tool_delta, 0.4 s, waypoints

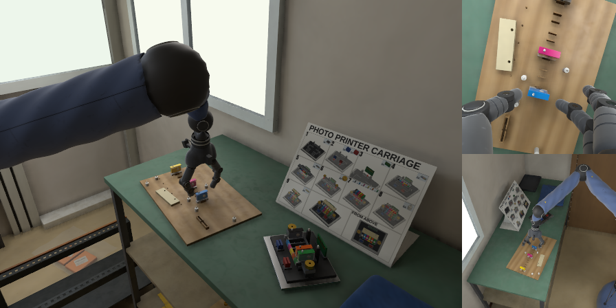R -110 664 1011, -6 99 13, 73 -5 68, 86, tips 0 -42 177, 15 90 178, -15 42 178. Base. Camera 736, 0 47 88, 100 1 0

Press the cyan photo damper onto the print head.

R497500515500500500501t500500500i500500500m500500500
